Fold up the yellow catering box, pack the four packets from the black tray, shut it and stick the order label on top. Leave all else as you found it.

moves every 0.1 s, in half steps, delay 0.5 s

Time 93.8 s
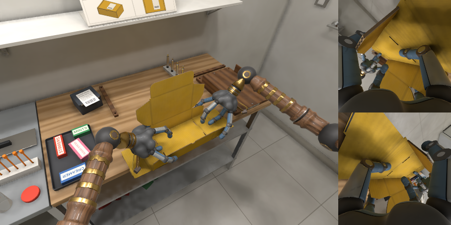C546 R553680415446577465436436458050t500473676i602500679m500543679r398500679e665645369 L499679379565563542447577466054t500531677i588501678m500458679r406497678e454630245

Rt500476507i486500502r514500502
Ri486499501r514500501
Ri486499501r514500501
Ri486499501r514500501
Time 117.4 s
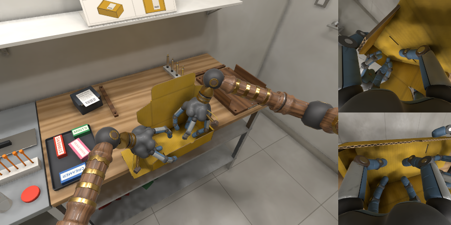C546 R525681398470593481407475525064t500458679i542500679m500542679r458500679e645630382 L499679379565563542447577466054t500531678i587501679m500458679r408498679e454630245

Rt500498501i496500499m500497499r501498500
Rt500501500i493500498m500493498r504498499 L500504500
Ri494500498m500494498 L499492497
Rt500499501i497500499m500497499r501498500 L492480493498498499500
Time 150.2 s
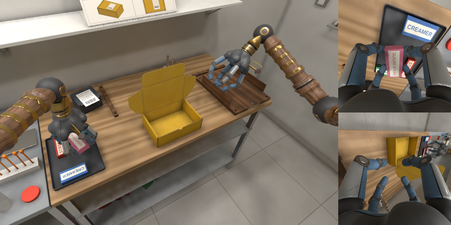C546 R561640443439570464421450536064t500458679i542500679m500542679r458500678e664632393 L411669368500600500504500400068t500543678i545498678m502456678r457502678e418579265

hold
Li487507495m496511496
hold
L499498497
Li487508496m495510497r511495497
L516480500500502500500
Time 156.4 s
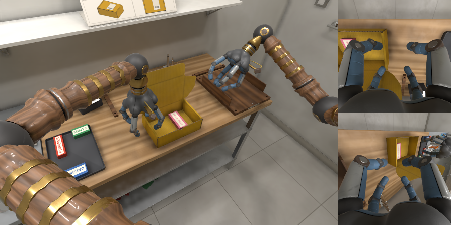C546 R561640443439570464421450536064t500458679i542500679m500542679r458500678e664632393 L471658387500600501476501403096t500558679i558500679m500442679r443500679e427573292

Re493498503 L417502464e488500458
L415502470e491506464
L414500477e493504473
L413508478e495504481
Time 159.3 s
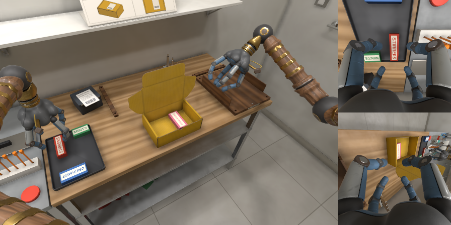C546 R561640443439570464421450536064t500458679i542500679m500542679r458500678e664632392 L384663374500600500476500403096t500558679i558500679m500442679r443500679e421578277

L501522498t500495500i495500500m500505500r506500500
L501524498t500495500i495500500m500505500r506500500
L501526498t500495500i495500500m500505500r506500500
L503532499t500495500i495500500m500505500r506500500e508516519
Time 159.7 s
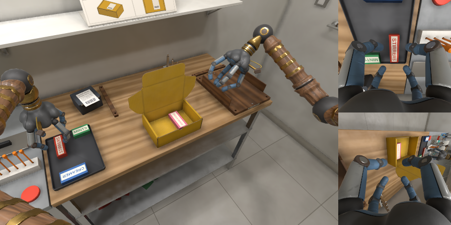C546 R561640443439570464421450536064t500458679i542500679m500542679r458500678e664632392 L384668374500600500476500403086t500552679i553500679m500447679r448500679e422581278

L503540499t500495500i495500500m500505500r506500500e509518520
L503536499t500495500i495500500m500505500r506500500
L501526498t500495500i495500500m500505500r506500500
L501512498t500495500i495500500m500505500r506500500
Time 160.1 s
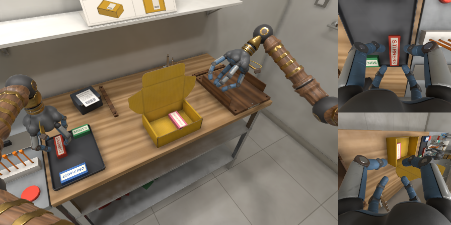C546 R561640443439570464421450536064t500458679i542500679m500542679r458500678e664632392 L384674374500600500476500403073t500546679i547500679m500453679r455500679e423585279

Lt500495500i495500500m500505500r506500500
Lt500495500i495500500m500500499r501499500
L502496497t500498499i496500498m500505498r505499497
L501484498t500496497i491501496m499510496r510499495
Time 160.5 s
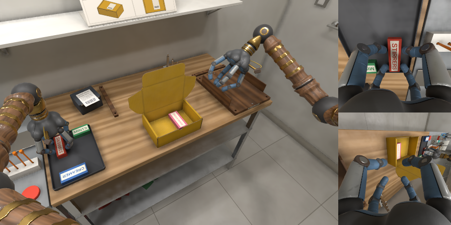C546 R561640443439570464421450536064t500458679i542500679m500542679r458500678e664632393 L384682374500600500476500403060t500539679i541500679m500459679r463500679e424588280

L501466498t500493496i487502494m499515494r515499493
L503438499m498513495
L504422498r512498495
L502446497t500493497e500472504
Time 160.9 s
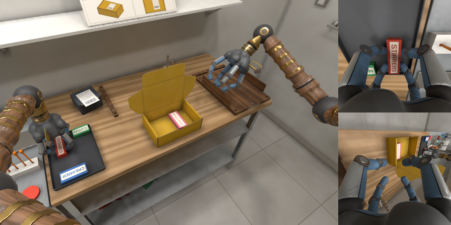C546 R561640443439570464421450536064t500458679i542500679m500542679r458500678e664632393 L384682374500600500476500403054t500535679i538499679m501461679r466500679e424588280

L499480497r511496495
hold
hold
Li489503496m496510496r511496496
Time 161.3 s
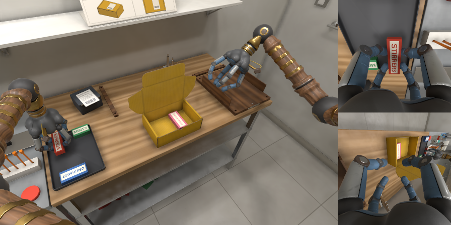C546 R561640443439570464421450536064t500458679i542500679m500542679r458500678e664632393 L384669375500600500476500403050t500535678i536499678m502464678r468502678e422583278

hold
L503496495
L503496495i490504496r511495495
hold
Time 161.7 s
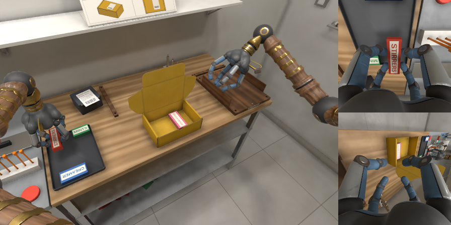C546 R561640443439570464421450536064t500458679i542500679m500542679r458500678e664632393 L384669375500600500476500403050t500534678i536499678m502464678r468502678e422581278

hold
L538472499
L574450500i490505496m495510496
L591450500e493472484
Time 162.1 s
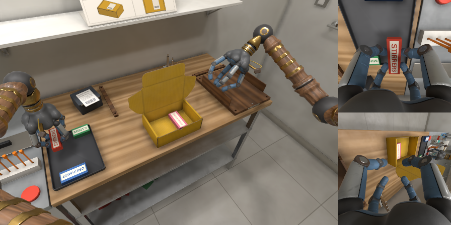C546 R561640443439570464421450536064t500458679i542500679m500542679r458500678e664632393 L384669374500600500476500403050t500534678i536499678m501464678r468502678e422581278

L593466500i490507496m493509497r510493496e497478493
L596480499e499488495
L599490498i490508496r510492496e500498500
L601494495e501500503
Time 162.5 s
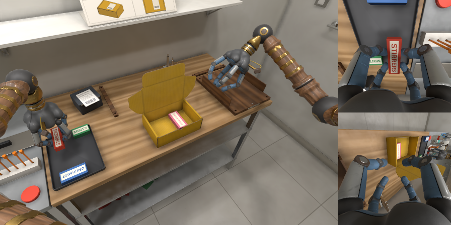C546 R561640443439570464421450536064t500458679i542500679m500542679r458500678e664632393 L391664374500600500476500403049t500534677i535498677m503465677r469503677e421578274

L604492494e501496505
L605494495i490509496m492509496r510491496e503496511
L605494500e506500522
L601494507e508502530
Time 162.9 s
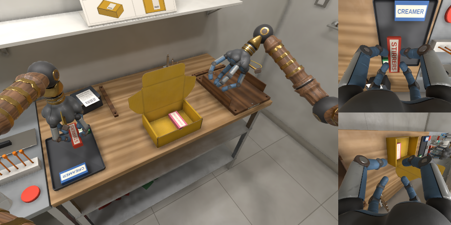C546 R561640443439570464421450536064t500458679i542500679m500542679r458500678e664632393 L412659375499600500476500403049t500534677i535498677m502465677r469503677e419574270

Re496494502 L597496513e511504539
L594496521e516506551
L592494529m491509496e519502558
L593498535e526506566
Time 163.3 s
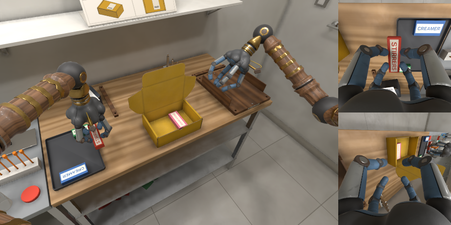C546 R561640443439570464421450536064t500458679i542500679m500542679r458500678e664632393 L437658374499600500476500403049t500534677i535498677m502465677r469502677e420572271

L590494540e527506568
L589494542e533508573
L588498543e536510573
L588498552e543508579
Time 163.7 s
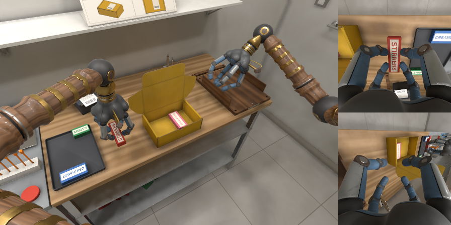C546 R561641443439570464421450536064t500458679i542500679m500542679r458500678e664632393 L457657380500600500476500403049t500534677i535498677m502465677r469503677e422572281

L590504556e550512584
L587508557e555512579
L580512553e553516571
L561524539e544522554
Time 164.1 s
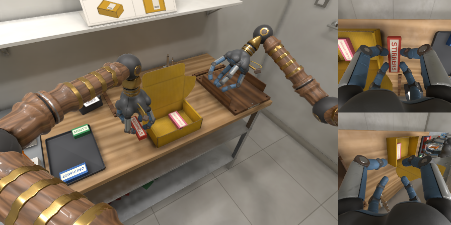C546 R561640443439570464421450536064t500458679i542500679m500542679r458500678e664632393 L475656389500600500476500403049t500534677i535498677m502465677r469503677e429572296

L538540523e531528535
L517560510e519534518
L510584503e518554513
L504578500e515552509
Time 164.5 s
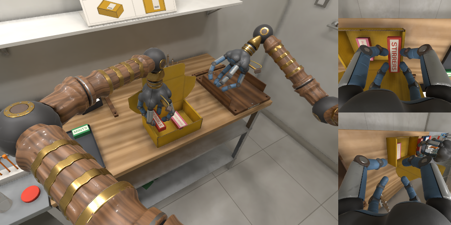C546 R562641443439570464421450536064t500458679i542500679m500542679r458500678e664632393 L495659403500600499476499403049t500534677i535498677m502465677r469503677e440574313

L501560498e510536503
L499540497
L500526496
L500512496
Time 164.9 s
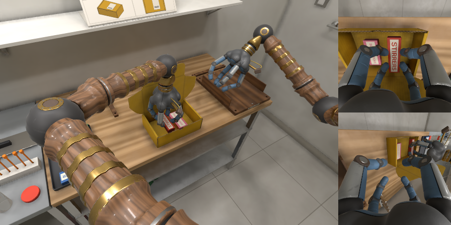C546 R561640443439570464421450536064t500458679i542500679m500542679r458500678e664632393 L499672406500600499476499403049t500534677i535498677m502465677r469503677e445582318

hold
hold
Lt501496498i494504498m496508497r508496497
L500504496t500499499i498502499m498503499r503498499
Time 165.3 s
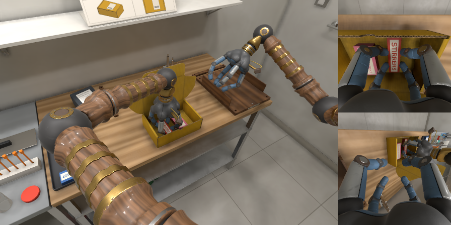C546 R562640443439570464421450536064t500458679i542500679m500542679r458500678e664632393 L500682406500600500476500403049t500533677i534498677m502465678r469502678e447587318

L500502496t500501500i501500500m500499500r499500500
L500496496t500501500m499499500
L500466496t500502500i502501500m499498500r498499500
L499432497t500502500i502501500m499498500r497499500e496468502
L494410494t500506500i506502500m499494500r492498500e493454500
L487410490500498500500t500515501i515503501m498486500r481498500e488452493
